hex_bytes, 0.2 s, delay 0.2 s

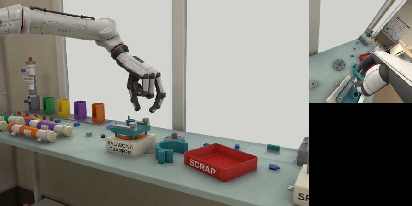R -35 219 1079, 0 100 0, 95 0 -32, 37, tips 21 37 177, 34 95 178, 9 96 178, -14 57 93, -30 56 85. Camera 375, 0 19 98, 100 1 0

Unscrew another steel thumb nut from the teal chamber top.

7F78028F5800800800BAF800800800800800800800800800800800800800800800
